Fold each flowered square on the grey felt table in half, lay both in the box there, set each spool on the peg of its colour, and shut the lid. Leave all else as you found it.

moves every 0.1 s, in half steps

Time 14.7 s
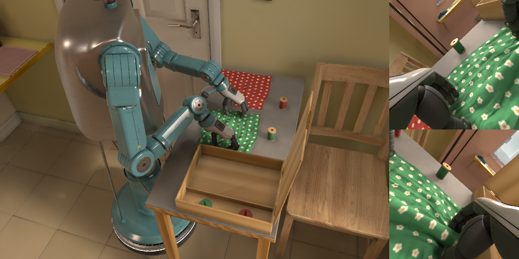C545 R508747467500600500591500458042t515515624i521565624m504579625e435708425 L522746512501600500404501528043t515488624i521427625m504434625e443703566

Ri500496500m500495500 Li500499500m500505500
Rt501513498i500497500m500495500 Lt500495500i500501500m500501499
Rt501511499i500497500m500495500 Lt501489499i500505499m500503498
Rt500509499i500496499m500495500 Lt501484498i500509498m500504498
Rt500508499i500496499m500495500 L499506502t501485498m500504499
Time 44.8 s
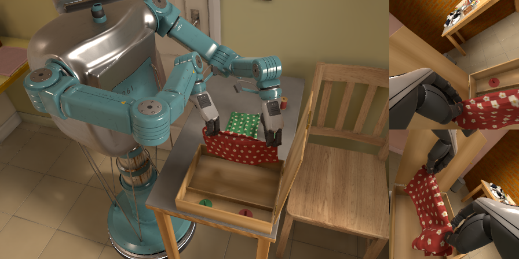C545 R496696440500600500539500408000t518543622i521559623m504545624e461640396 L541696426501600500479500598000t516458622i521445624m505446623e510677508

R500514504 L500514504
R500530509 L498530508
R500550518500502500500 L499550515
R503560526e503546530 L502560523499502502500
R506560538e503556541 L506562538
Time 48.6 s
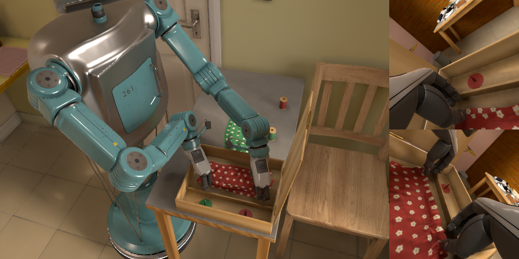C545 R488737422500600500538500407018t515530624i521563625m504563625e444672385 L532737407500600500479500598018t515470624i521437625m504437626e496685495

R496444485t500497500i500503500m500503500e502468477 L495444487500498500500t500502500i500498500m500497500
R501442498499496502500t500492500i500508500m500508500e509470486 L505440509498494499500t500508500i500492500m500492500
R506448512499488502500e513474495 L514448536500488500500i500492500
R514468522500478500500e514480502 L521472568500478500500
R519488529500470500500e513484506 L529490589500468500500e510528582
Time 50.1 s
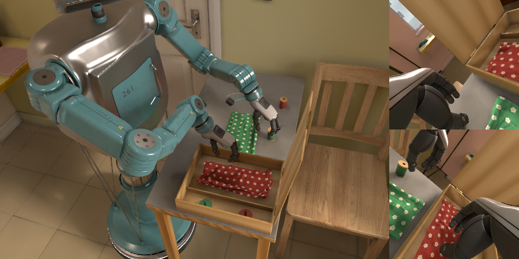C545 R508727441500600500592500461034t515523624i521571625m504571625e453658387 L545726470501600499415501553034t515477624i521429625m504429626e490698542

R551502537500466500500e519486525 L504504595502462501500
R552502540501466498500e519488529 L503504592502464501500
R555504544501464498500 L499504590502464501500
R555502546500464500500e514506536 L495502589502464501500
R557502547500464500500e508524539 L495502584500464500500
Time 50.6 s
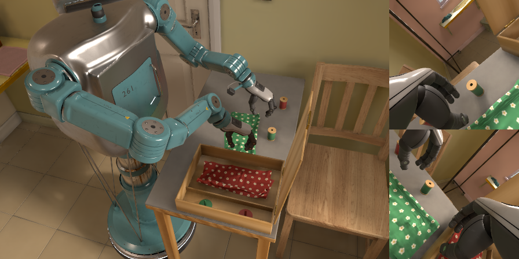C545 R522727452499600499600501492034t515523624i521571625m504571625e458656396 L545727494500600500402500522034t515477624i521429625m504429626e481698556

R555502546503468499500e504532542 L494504577500466500500
R545502537501474498500e503528537 L496502560502472501500
R528502524501482498500e500524529 L495502542502480501500
R515500511e498514514 L497502521
R505500503500498500500e498506504
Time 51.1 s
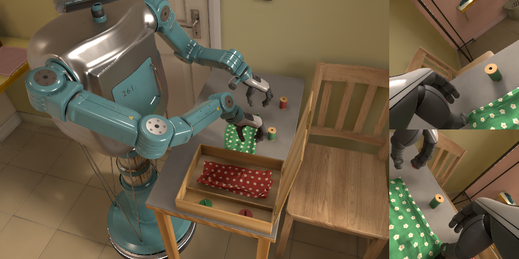C545 R531728460500600500600500510034t515523624i521571625m504571625e458662404 L544728506500600500400500504034t515477624i521429625m504429626e474697562

hold
R500500500 L501500498
R500500500
R503510499501498498500 L500512500500498500500
R505526498501496498500e491522509 L500526500500496500500
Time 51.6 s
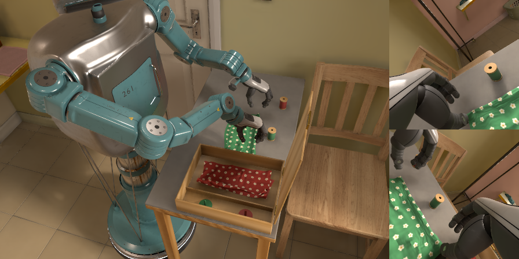C545 R531729459500600500599500511034t515523624i521571625m504571625e458663404 L544729506500600500400500503034t515477624i521429625m504429626e474698562

R508544497500494500500e484540519 L501544498500494500500
R512556497500492500500e483548527 L501558498500492500500
R513562495500492500500e486540529 L500562500500492500500
R511558496500492500500 L500556500501494498500
R505544498501494498500 L500544500501496498500
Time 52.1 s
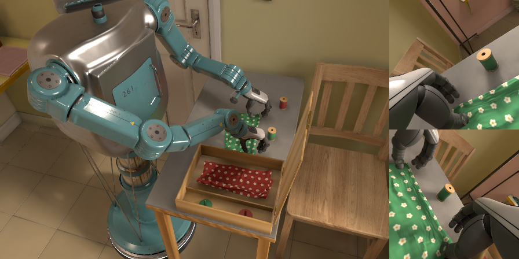C545 R534743458500600500598500517034t515523624i521571625m504571625e455673411 L544743506500600500400500497034t515477624i521429625m504429626e470701559

R503530499 L500530500500498500500
R502518501 L500518500
R502510501 L500510500
L500506500
hold
hold
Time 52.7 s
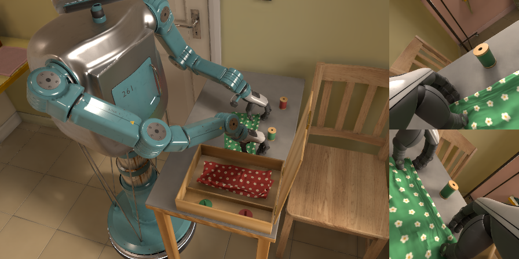C545 R534746459500600500598500518034t515522624i521571625m504571625e455674414 L544746505500600500400500496034t515478624i521429625m504429626e469701558

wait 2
Rt500502501i500497500m500497500 L499504502t500497500i500503500m500503500
Rt500505500i500495500m500495500 Lt500495500i500505500m500506500
Ri500495500m500495500 Lt500495500i500505500
R501506498500500500500t500506500i500495500m500494500 Lt500495500i500505500m500506500
Ri500495500m500494500 Lt500495500i500505500m500506500
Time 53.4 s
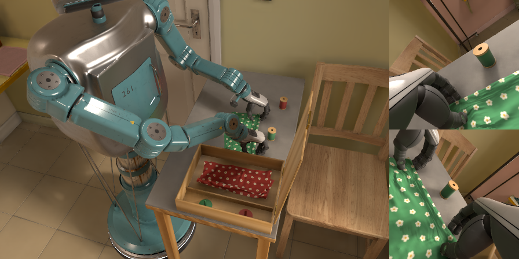C545 R534746459500600500598500518027t515524625i521566625m504566626e455674414 L544746505500600500400500496025t515474625i521434625m504435626e469701558

Rt501501500i500495500m500494500 Lt500495500i500505500m500506500
R501506498i500494500m500494500 Lt500495500i500506500m500506500
Ri500494500m500494500 Lt500494500i500506500m500506500
Ri500494500m500494500 Lt500494500i500506500m500506500
Ri500494500m500494500 Lt500493500i500506500m500506500
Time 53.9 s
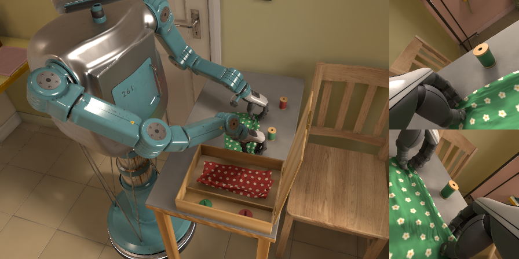C545 R534746459500600500598500518018t515524625i521557626m504556626e455674414 L544746505500600500400500496010t515469625i521443626m504445626e469701558

Ri500494500m500494500 Lt501493500i500506500m500506500
Ri500494500m500494500 Lt501493499i500506499m500506499
Ri500493499m500494500 Lt500493499i500507498m500505499
Rt500507499i500496499m500498499 Lt500493499i500506498
Rt501513498i500494498m501497498 Lt501495498i499503499
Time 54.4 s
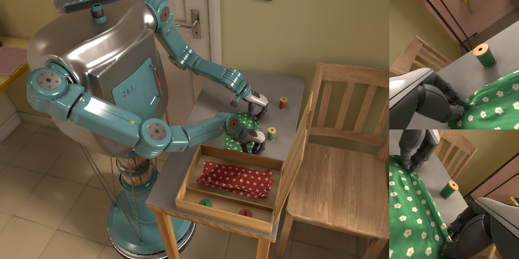C545 R534746459500600500598500518009t515524625i521549625m504548626e455674414 L544746505500600500400500496000t515463625i522450625m503451626e469701558

Rt501518496i499492497m501497497 Lt501489497i499505499m501505498
Rt501516496m501496498 Lt502484495i499509497m501507497
Rt501512497i499493497m500496499 Lt502484495i499510496
hold
Rm500497499 Lt501484494
Rt501513497i499491497
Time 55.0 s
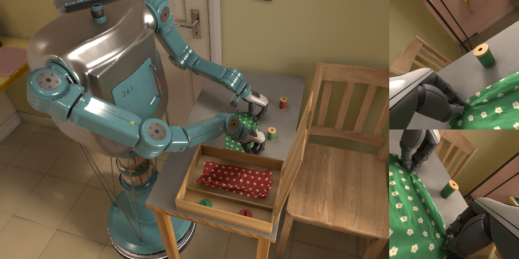C545 R534746459500600500598500518000t516533624i521547624m504545624e455674414 L544746505501600500400501496000t515462625i522450626m503452626e469701558

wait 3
Rt501513496
hold
R500500500 L499500502
R500492500 L499492502
R501474498 L499476502
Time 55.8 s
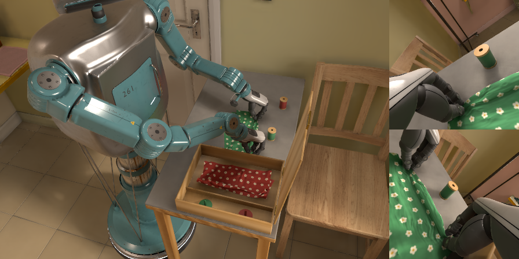C545 R534745459500600500598500518000t515533624i522546624m504545624e455674413 L544745506500600500400500496000t515461625i522450625m504452626e469701558

R499458497 L500460500
R498458499 L500458500
R500466500 L502466501
R500480500 L502480501
hold
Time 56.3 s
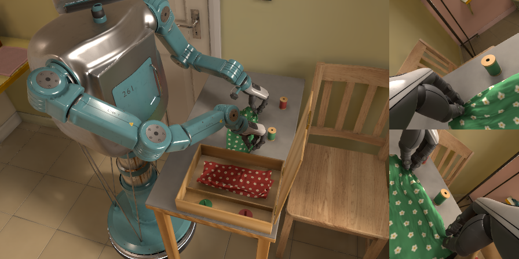C545 R534737459500600500598500518000t515533624i522546624m504545624e455671409 L544737506500600500400500496000t515461625i522450625m504452626e471700559

hold
hold
hold
R492486498500502500500 L497486496500502500500
R483468494500506500500 L495468491500506500500
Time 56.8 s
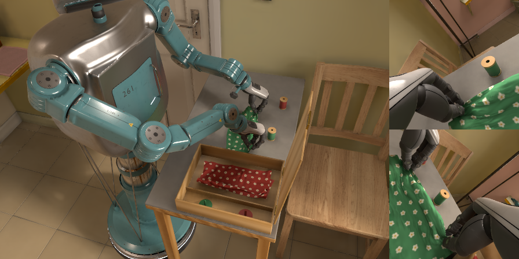C545 R533735458500600500599499517000t515533624i522546624m504545624e455671408 L544735505500600500400500497000t515461625i522450625m504452626e471700559

R471444491499512502500e497480459 L492444485500512500500
R460426490499516502500e496472452 L487426481500516500500
R454416489500516500500e496472452 L486416478500516500500
R453416487500516500500e496474456 L487414476502518501500
R454420485499520502500e498474466 L490418471502520501500
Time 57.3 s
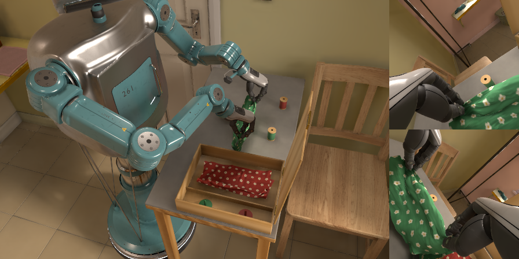C545 R522715455501600500600499503000t515533624i522546624m504545624e454665396 L541715499501600500401501512000t515461625i522450625m504452626e479698559

R457424484499524502500 L497426463499522502500
R461438479499528502500 L511440450499528502500
R466454473499532502500 L523454438500534500500
R472462471499536502500 L532462429500536500500
R475464473499536502500 L532466424500538500500
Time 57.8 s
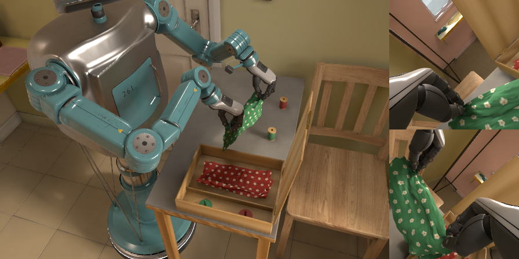C545 R513701449500600500597500474000t515533624i522546624m504545624e454661391 L545701484500600501408500540000t515461625i522450625m503452626e494693549

R475468477500536500500 L526468422500538500500
R472474480500536500500e505492504 L520474421500538500500
R468484483499536502500e507486503 L512482419497538501500
R467492485499538502500e510482502 L505492420497538501500
R467498486499538502500e509482504 L498498421498538499500
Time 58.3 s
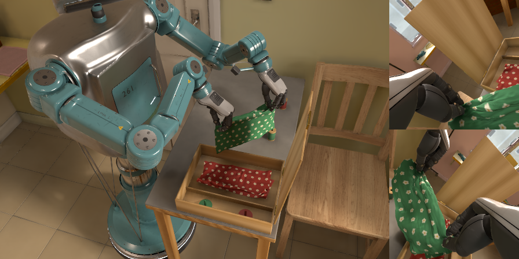C545 R505696444500600500583500444000t515533624i522546624m504545624e455658391 L549696463500600501428499569000t515461625i522450625m503452626e505688535

R468500489500536500500e510480507 L494500420498536499500
R469502492500536500500e513472506 L489500417500536500500
R471502491499536502500e517454506 L487500416500538500500
R476500491499536502500e518442509 L485500415498538499500
R480498491500538500500e517444510 L480500417498538499500
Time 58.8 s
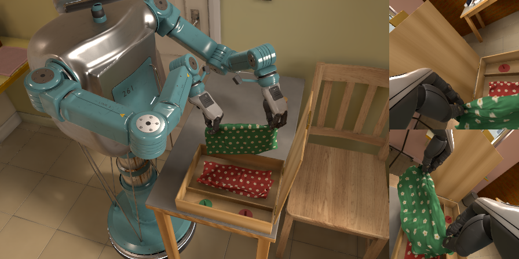C545 R497696441500600500559500420000t515533624i522546624m504545624e458649393 L545696441500600501455499589000t515461625i522450625m503452626e509683520

R483500490500538500500e514454513 L477500418498536499500
R486504491500536500500e511466514 L477504423500534500500
R493518501500528500500e509490518 L483518443500528500500
R498538510501518503500 L490538471498520499500t502485495
R505552522501508503500 L500552504497510501500
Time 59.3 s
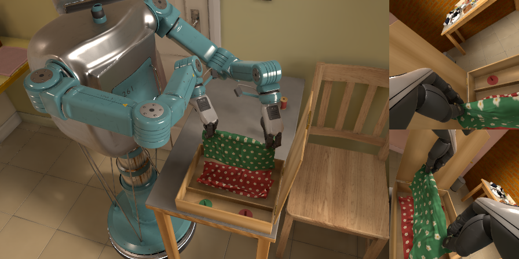C545 R495701441499600500537500407000t515533624i522546624m504545624e461644397 L541701426500600501479500598000t515461625i522450625m503452626e509680509

R508560535500502500500 L509560528
R512556545e502556547 L512556545
R512548550e500556551 L512548550
R507544537e495550539 L507544537
R501546516e489550519 L503548517
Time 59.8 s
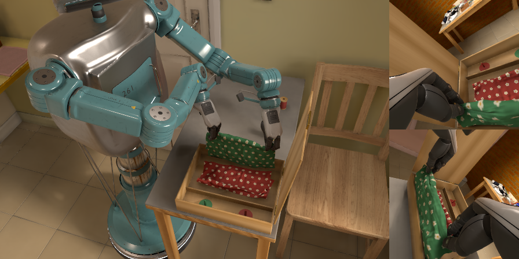C545 R498715452499600500537500407000t515533624i522546624m504545624e462656409 L543715436500600500479500598000t515461625i522450625m503452626e506686518

R493550486e477556491 L495550487
R487554463e468560469 L489554464
R482552449e461558457 L483550448
R480548444e462542453 L480548444
R481546442e470518450 L481546442
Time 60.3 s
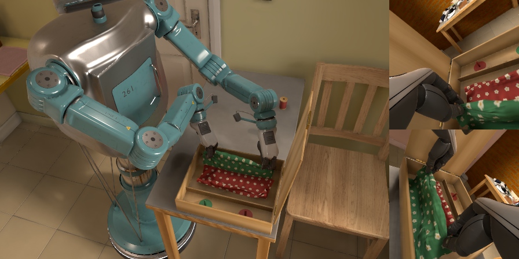C545 R494728441500600500537500407000t515533624i522546624m504545624e454670401 L540728425500600500479500598000t515461625i522450625m503452626e501689512

R481548442e474508452 L483548443
R481546447e474508457 L484546446
R484544450e475510464 L484542450
R488538461 L488536461
R491530472 L491530472
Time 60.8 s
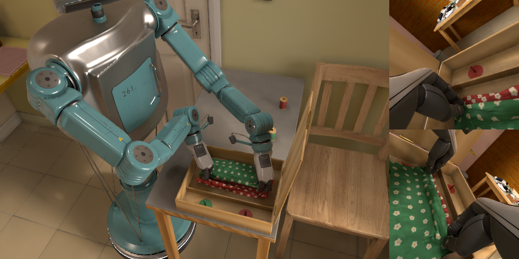C545 R490740428500600500537500407000t515533624i522546624m504545624e447673391 L535740413499600500479499598000t515461625i522450625m503452626e497687499

R493520481 L495522482
R494514488 L496514489
hold
hold
R500500500
L500502500
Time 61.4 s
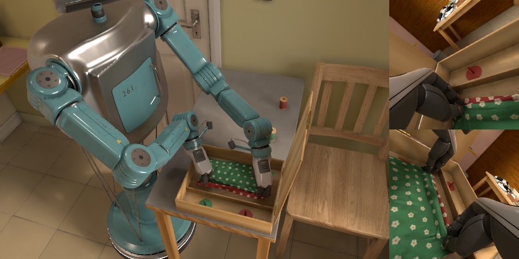C545 R489742426500600500537500407000t515533624i522546624m504545624e445674389 L535742411500600500479500598000t515461625i522450625m503452626e496686496

hold
Ri498493497
Rt501509497i499498499m500502500 Lt501491497i499504498m501501498
Rt500502499i499509501m500511501 Lt501501499i499494500m501491499
Rt500498501i499516502m500514501 Lt500508500i500487500m501488499
Rt500496501i500518502m500515501 Lt500510500i500487500m500486500
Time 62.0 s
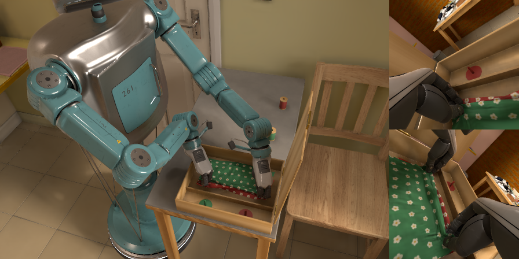C545 R489742426500600500537500407004t515534624i521553625m504554625e445674389 L535742411500600500479500598002t515462624i521445625m504445625e496686496

Ri500512500 Li500491500
Ri500504499 Lt500503500i500497500m500496500
hold
L500498500
R499494497 L501494498
